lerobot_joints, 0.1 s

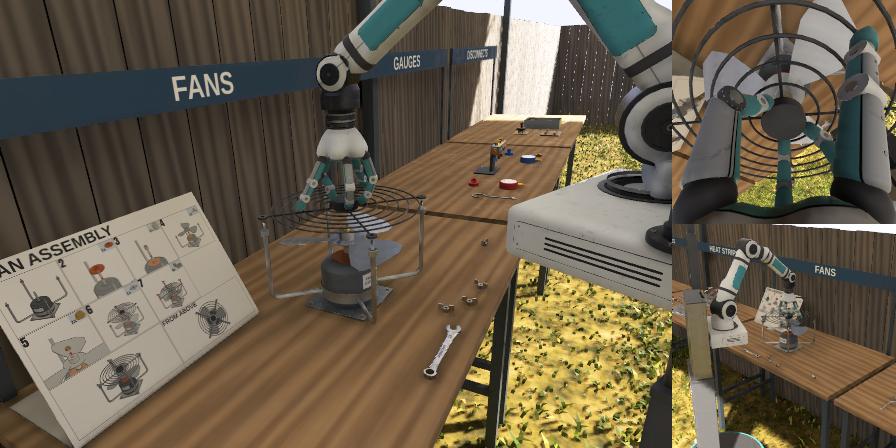R joints -29 26 102 0 52 -163, 527 257 240, 0 0 -100, -98 -19 0, 50, tips 0 -33 146, 100 -33 140, 19 27 146, -20 27 146, -99 -32 141. Torso joints 791. Base. Camera -227 779 526, 78 -51 -35, -57 -82 -6
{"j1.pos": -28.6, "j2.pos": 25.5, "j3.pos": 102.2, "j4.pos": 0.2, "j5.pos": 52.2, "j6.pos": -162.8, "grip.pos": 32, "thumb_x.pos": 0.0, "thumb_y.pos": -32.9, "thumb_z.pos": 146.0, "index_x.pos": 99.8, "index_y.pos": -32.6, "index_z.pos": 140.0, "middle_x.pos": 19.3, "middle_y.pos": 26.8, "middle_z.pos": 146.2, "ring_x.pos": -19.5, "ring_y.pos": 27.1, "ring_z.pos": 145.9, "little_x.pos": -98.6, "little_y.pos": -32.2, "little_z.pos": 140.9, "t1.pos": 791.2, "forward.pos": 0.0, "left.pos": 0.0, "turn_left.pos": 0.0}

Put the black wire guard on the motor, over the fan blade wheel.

{"j1.pos": -28.7, "j2.pos": 25.8, "j3.pos": 102.4, "j4.pos": 0.2, "j5.pos": 51.9, "j6.pos": -163.1, "grip.pos": 23, "thumb_x.pos": 0.0, "thumb_y.pos": -18.8, "thumb_z.pos": 140.0, "index_x.pos": 100.4, "index_y.pos": -32.5, "index_z.pos": 139.5, "middle_x.pos": 10.6, "middle_y.pos": 14.8, "middle_z.pos": 140.3, "ring_x.pos": -11.3, "ring_y.pos": 16.1, "ring_z.pos": 141.0, "little_x.pos": -99.9, "little_y.pos": -32.7, "little_z.pos": 140.0, "t1.pos": 791.3, "forward.pos": 0.0, "left.pos": 0.0, "turn_left.pos": 0.0}
